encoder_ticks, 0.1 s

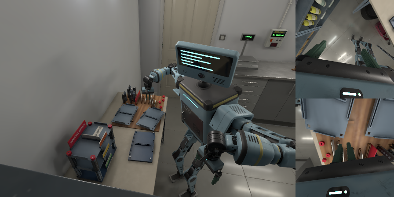R joints 112 111 -108 130 -98 85 -52, 232 -498 145, 0 1 -100, 95 -32 0, 14. L joints 25 109 3 131 114 -88 39, 286 391 317, 0 0 -100, 0 -100 0, 110. Torso joints 495. Base. Camera 694 672 1032, -30 -76 -58, -93 37 0
3325,3314,825,3524,933,3014,1459,14,2328,3293,2080,3541,3344,1045,2497,110,495,0,0,2048

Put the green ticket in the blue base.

3299,3411,784,3542,879,2970,1475,14,2323,3294,2081,3541,3343,1047,2497,110,495,0,0,2048
